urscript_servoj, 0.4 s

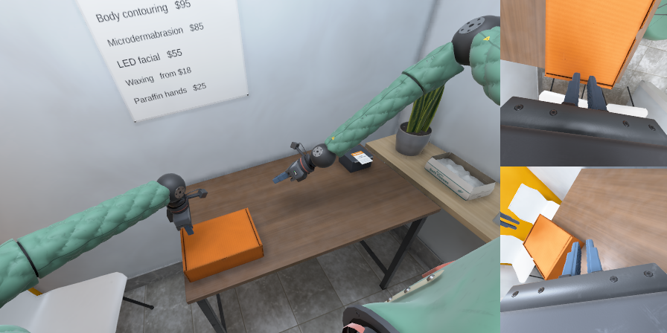R joints 104 38 -137 115 -21 -14 139, 736 -49 196, 42 70 -58, 65 -68 -35, 11. L joints 87 61 -106 114 80 -73 -40, 677 329 176, 0 0 -100, -100 9 0, 14. Torso joints 816. Base. Camera 100 246 856, 74 -22 -64, -37 -92 -12
servoj([1.8112, 0.6648, -2.3993, 2.0130, -0.3635, -0.2380, 2.4228]) # right
rq_move(230) # right
servoj([1.5174, 1.0604, -1.8553, 1.9980, 1.3939, -1.2803, -0.6922]) # left
rq_move(222) # left
set_torso([0.816])
set_base([0.000, 0.000, 0.0000])

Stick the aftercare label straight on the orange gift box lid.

servoj([1.6423, 0.8782, -2.2343, 2.0703, -0.3819, -0.3076, 2.4198]) # right
rq_move(223) # right
servoj([1.5151, 1.0609, -1.8563, 1.9948, 1.3935, -1.2772, -0.6955]) # left
set_torso([0.818])
